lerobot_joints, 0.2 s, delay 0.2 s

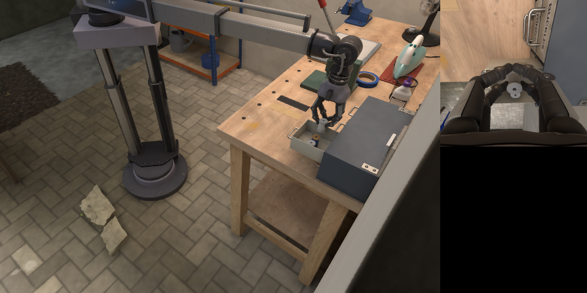R joints -52 270 293 -4 -91 7, 700 812 158, 5 -5 -100, 71 71 0, 0, tips 18 -8 146, 18 5 146, -18 16 147, -18 -13 147. Torso joints 953. Camera 1432 405 820, -70 4 -71, 9 100 -3
{"j1.pos": -52.3, "j2.pos": 270.1, "j3.pos": 292.8, "j4.pos": -4.2, "j5.pos": -90.7, "j6.pos": 7.4, "grip.pos": 0, "thumb_x.pos": 18.4, "thumb_y.pos": -7.9, "thumb_z.pos": 146.0, "index_x.pos": 18.4, "index_y.pos": 5.1, "index_z.pos": 146.0, "middle_x.pos": -18.4, "middle_y.pos": 15.8, "middle_z.pos": 146.5, "ring_x.pos": -18.4, "ring_y.pos": -13.4, "ring_z.pos": 146.7, "t1.pos": 953.4}

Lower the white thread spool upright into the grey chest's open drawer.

{"j1.pos": -52.3, "j2.pos": 270.0, "j3.pos": 292.7, "j4.pos": -4.1, "j5.pos": -90.7, "j6.pos": 7.4, "grip.pos": 0, "thumb_x.pos": 18.4, "thumb_y.pos": -5.5, "thumb_z.pos": 145.0, "index_x.pos": 18.4, "index_y.pos": 1.5, "index_z.pos": 143.9, "middle_x.pos": -18.4, "middle_y.pos": 10.2, "middle_z.pos": 144.6, "ring_x.pos": -18.4, "ring_y.pos": -7.1, "ring_z.pos": 144.8, "t1.pos": 911.6}
